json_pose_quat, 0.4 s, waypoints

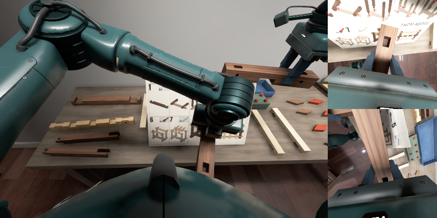R 441 -349 1126, 0 0 -100, 98 -18 0, 40. L 349 -140 992, 33 -11 -94, -28 -96 1, 40. Base. Head 0 48. Camera 108 1 1351, 67 0 -74, 0 -100 0
{"right": {"position": [0.441, -0.349, 1.126], "rotation": [0.001, -0.770, -0.638, -0.003], "gripper": 0.040}, "left": {"position": [0.349, -0.140, 0.992], "rotation": [0.030, 0.974, -0.140, 0.175], "gripper": 0.040}, "base": [0.000, 0.000, 0.000], "head": [-0.001, 0.837]}

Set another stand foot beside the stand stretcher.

{"right": {"rotation": [0.002, -0.770, -0.638, -0.004], "gripper": 0.029}, "left": {"position": [0.348, -0.141, 0.993], "rotation": [0.029, 0.974, -0.140, 0.173], "gripper": 0.001}, "base": [0.004, 0.065, -0.027], "head": [-0.003, 0.835]}
